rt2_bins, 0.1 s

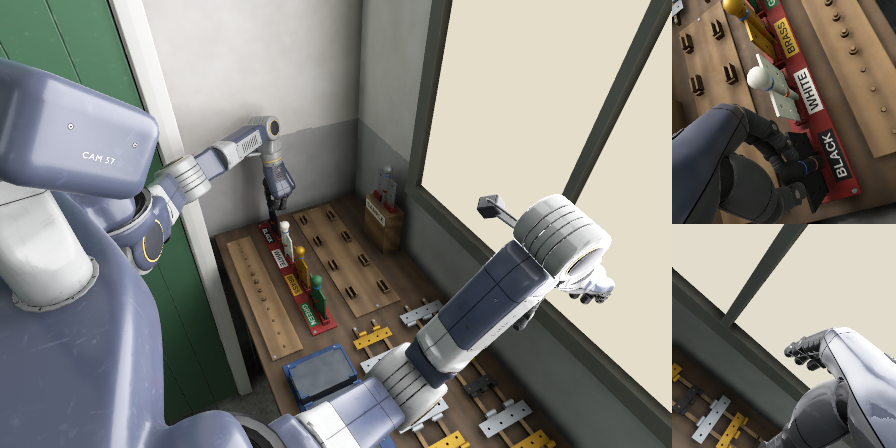R 582 -198 1258, 0 0 -100, 100 0 0, 96, tips 15 -12 123, 21 106 124, 4 106 125, -13 107 122, -28 104 102. L 487 576 987, -3 40 -91, -6 91 41, 17, tips 17 -30 124, 24 -63 125, 7 -61 125, -10 -42 56, -22 -42 51. Base. Camera 111 -338 1749, 42 63 -66, 83 -55 0

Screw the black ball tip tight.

0 128 128 128 128 128 128 0 128 128 128 128 128 128 128 128 128 128 128 128 128 128 128 127 128 128 129 128 108 249 128 128 128 128 128 128 128 128 128 128 128 128 128 128 128 128 128 128
